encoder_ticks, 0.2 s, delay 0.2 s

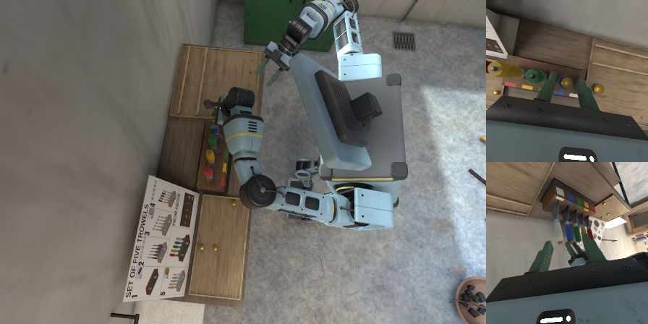R joints 98 88 -48 140 104 -57 7, 393 -242 308, 50 57 -65, -75 66 0, 56. L joints 128 3 -88 82 -106 89 79, 568 -57 267, 50 -1 -87, 0 -100 1, 40. Torso joints 424. Base. Camera 425 428 1282, 1 -31 -95, -99 -11 2
3162,3049,1505,3646,3229,1401,2130,56,3510,2084,1048,2985,841,3056,2948,40,424,0,0,2048

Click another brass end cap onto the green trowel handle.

3166,3045,1508,3645,3229,1396,2134,56,3520,2204,1061,3175,863,3042,2932,40,422,0,0,2048
